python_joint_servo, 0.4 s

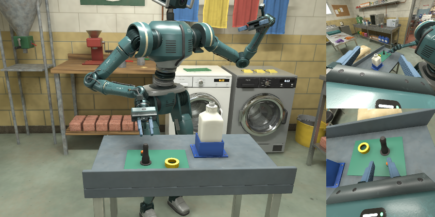R joints -23 45 -7 125 -7 -59 -119, 400 -367 99, 73 -26 -63, -34 -94 1, 36. L joints 27 56 22 112 -47 83 -47, 359 272 540, 22 -96 -14, -94 -17 -29, 110. Torso joints 467. Base. Camera 1321 -881 567, -79 52 -32, 54 84 1
right.servo_j([-0.409, 0.777, -0.125, 2.186, -0.116, -1.023, -2.082])
right.gripper.move(0.036)
left.servo_j([0.475, 0.983, 0.383, 1.952, -0.812, 1.457, -0.821])
left.gripper.move(0.110)
torso.move(0.467)
base.move(0.000, 0.000, 0.000)

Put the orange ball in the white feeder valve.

right.servo_j([-0.394, 0.715, -0.140, 2.052, -0.194, -0.954, -2.028])
left.servo_j([0.476, 0.984, 0.383, 1.952, -0.811, 1.457, -0.820])
